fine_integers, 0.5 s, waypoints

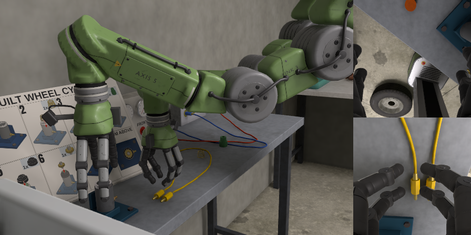R 496 99 45, -1 -2 -100, -96 28 0, 20, tips 18 -18 147, 18 19 146, -18 18 147, -18 -18 146. L 536 378 168, 0 0 -100, 28 -96 0, 126, tips 18 74 147, 18 -74 147, -18 -74 147, -18 74 147. Base. Camera 235 976 453, 23 -94 -26, -97 -23 -4
49558,9914,4485,18718,-24923,199,2049,1814,-1784,14653,1842,1865,14619,-1842,1788,14657,-1842,-1796,14645,53601,37839,16768,31086,4417,-31,12610,1842,7400,14657,1842,-7407,14654,-1842,-7407,14654,-1842,7408,14653,0,0,0

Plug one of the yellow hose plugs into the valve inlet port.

49251,10005,2023,18785,-24931,218,1927,1815,-1797,14685,1842,1764,14619,-1842,1688,14657,-1842,-1696,14645,53581,37851,16774,31080,4417,-18,12610,1842,7402,14656,1842,-7410,14652,-1842,-7410,14652,-1842,7410,14652,0,-1,0
